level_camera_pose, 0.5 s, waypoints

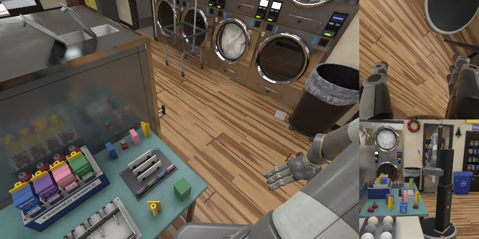R 511 778 349, 0 100 0, -100 0 4, 152, tips 0 -92 176, 30 90 178, 0 90 178, -30 90 178. Base. Head 2 46. Camera 1717, 0 72 69, 100 0 0
R628694337500600500400500504152t500500500i500500500m500500500r500500500 B500500500 E500500

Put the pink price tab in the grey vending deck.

B500500669
